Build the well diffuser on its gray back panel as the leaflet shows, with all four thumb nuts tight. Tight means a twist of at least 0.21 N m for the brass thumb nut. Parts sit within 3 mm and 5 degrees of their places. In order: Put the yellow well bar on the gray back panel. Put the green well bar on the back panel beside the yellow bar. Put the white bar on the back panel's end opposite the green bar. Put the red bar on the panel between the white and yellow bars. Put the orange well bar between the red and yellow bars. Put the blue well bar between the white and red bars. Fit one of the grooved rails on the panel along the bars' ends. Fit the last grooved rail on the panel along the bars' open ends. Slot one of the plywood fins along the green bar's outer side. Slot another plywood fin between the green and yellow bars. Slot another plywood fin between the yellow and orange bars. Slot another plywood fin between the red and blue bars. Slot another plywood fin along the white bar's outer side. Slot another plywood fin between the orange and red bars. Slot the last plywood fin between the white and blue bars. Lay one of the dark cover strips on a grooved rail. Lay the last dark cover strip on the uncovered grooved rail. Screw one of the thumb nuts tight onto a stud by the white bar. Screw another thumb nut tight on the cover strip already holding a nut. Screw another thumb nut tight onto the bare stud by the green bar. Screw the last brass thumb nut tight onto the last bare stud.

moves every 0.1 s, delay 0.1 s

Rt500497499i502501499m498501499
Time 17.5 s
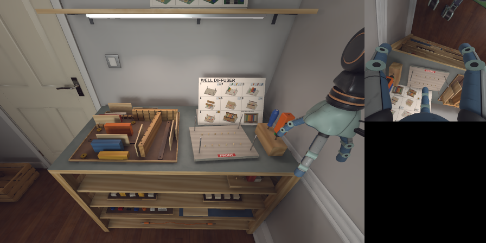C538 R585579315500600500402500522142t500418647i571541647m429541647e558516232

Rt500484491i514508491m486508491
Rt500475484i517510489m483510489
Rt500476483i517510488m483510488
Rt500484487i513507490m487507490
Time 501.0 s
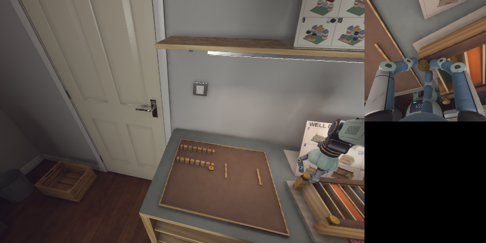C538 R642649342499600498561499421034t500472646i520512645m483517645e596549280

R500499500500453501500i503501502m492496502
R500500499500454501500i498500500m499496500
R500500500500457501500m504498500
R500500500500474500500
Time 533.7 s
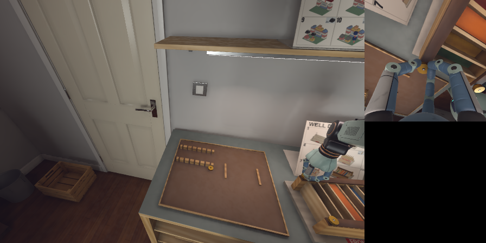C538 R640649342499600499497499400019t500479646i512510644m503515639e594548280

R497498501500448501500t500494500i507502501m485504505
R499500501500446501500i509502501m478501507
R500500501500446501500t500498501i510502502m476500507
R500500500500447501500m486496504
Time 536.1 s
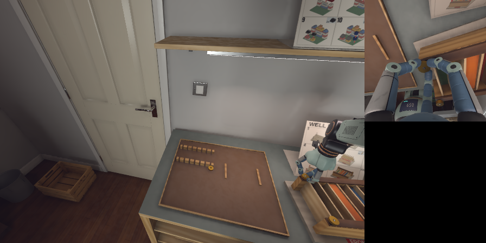C538 R640650342499600498559499420018t500482647i513506644m489515647e595549280

R498500498500502500500
R498500498500513500500t501524487i475496486m519467478
R498500499500525500500
R497500499500531500500t501524487i476498487m518465478
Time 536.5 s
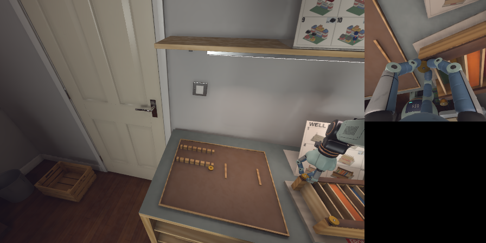C538 R640650342499600499542499409017t500482647i512504644m490515646e595549280

R497499499500530500500
R497499499500520500500t501524486i476503488m515463478
hold
R497499500t501524486i474506488
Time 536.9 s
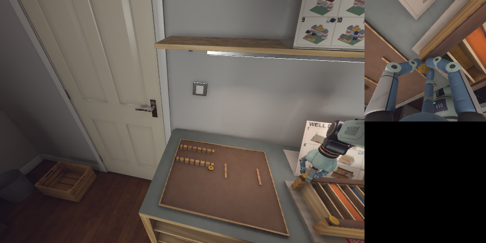C538 R640650342498600499515500401017t500482646i513502644m495518645e595548279

Rt501524487
Rt501524487i474506488
Rt501524487i473507488
R497499499499503500500t501524486i473507487
R497499499499513500500t502524487i472508487m511461480
R497499499500521500500t502524487
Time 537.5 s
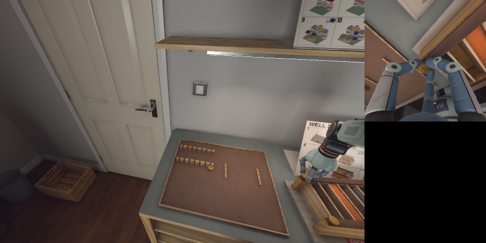C538 R640650342499600499511499401017t500482646i513502644m495518645e595548280

R496499499500516500500t502524486
Rt500520489i486485487m515478485
Rt500520488i488482487m512480487
hold
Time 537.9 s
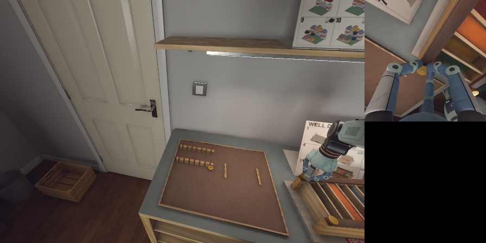C538 R641650342499600499492499400008t500485645i505506642m501513641e595548279

Rt500522488i486489490m509481489
Ri483492489
R493500502t500517491i487495492m509489492
R493499502t500506497i495499497m502495497
R492498501500496501500t500499500i500501500m499500500
